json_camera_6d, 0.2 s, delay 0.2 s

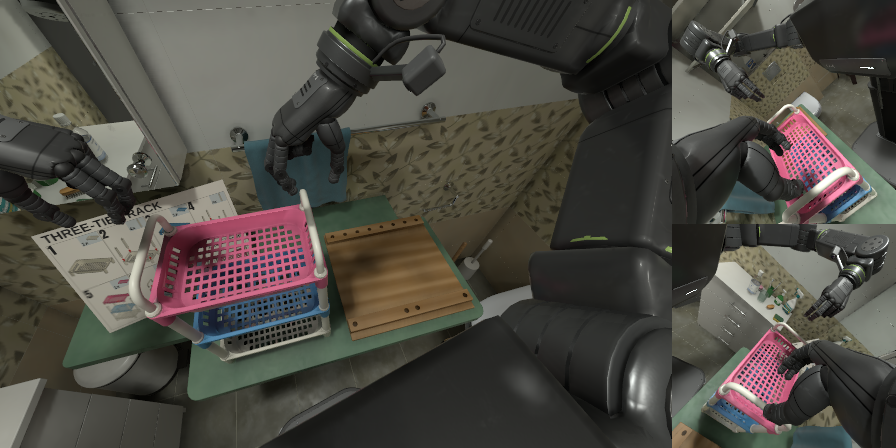R -30 -56 309, 6 64 76, -97 21 -10, 40, tips 13 13 105, 20 66 106, 5 66 105, -8 34 56, -18 33 50. L -269 -10 270, 0 65 76, -97 18 -15, 40, tips 12 -13 105, 20 -65 105, 5 -66 105, -8 -34 56, -18 -33 50. Base. Head -25 50. Camera 709, 0 -64 -77
{"right": {"position": [-0.030, -0.056, 0.309], "rotation": [0.222, 0.738, -0.637, -0.973, 0.206, -0.100], "gripper": 0.040, "thumb": [0.013, 0.013, 0.105], "index": [0.020, 0.066, 0.106], "middle": [0.005, 0.066, 0.105], "ring": [-0.008, 0.034, 0.056], "little": [-0.018, 0.033, 0.050]}, "left": {"position": [-0.269, -0.010, 0.270], "rotation": [0.234, 0.744, -0.626, -0.972, 0.176, -0.155], "gripper": 0.040, "thumb": [0.012, -0.013, 0.105], "index": [0.020, -0.065, 0.105], "middle": [0.005, -0.066, 0.105], "ring": [-0.008, -0.034, 0.056], "little": [-0.018, -0.033, 0.050]}, "base": [0.000, 0.000, 0.000], "head": [-0.429, 0.879]}

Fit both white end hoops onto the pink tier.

{"right": {"position": [-0.030, -0.055, 0.308], "rotation": [0.222, 0.738, -0.637, -0.973, 0.207, -0.100], "gripper": 0.041, "thumb": [0.013, 0.013, 0.105], "index": [0.020, 0.066, 0.105], "middle": [0.005, 0.066, 0.105], "ring": [-0.008, 0.034, 0.056], "little": [-0.018, 0.033, 0.050]}, "left": {"position": [-0.268, -0.009, 0.268], "rotation": [0.234, 0.743, -0.627, -0.972, 0.176, -0.154], "gripper": 0.040, "thumb": [0.012, -0.013, 0.105], "index": [0.020, -0.065, 0.105], "middle": [0.005, -0.065, 0.105], "ring": [-0.008, -0.034, 0.055], "little": [-0.018, -0.033, 0.049]}, "base": [0.000, 0.000, 0.000], "head": [-0.428, 0.879]}
